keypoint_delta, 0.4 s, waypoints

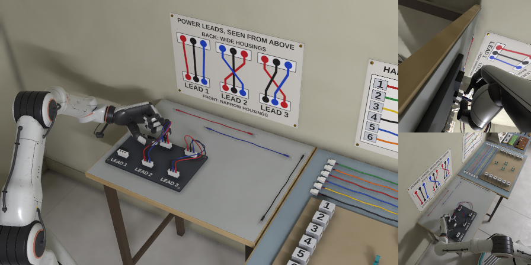R -196 1204 1407, 68 34 -65, 70 -4 71, 6, tips 23 47 155, 25 87 157, 9 63 94, -14 58 84, -31 57 76. Base. Camera 2030, -4 64 77, 100 6 0

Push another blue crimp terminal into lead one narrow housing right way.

R488477516504499503497500497t500500500i501499500m499499510r500500508l500499507 B501500500
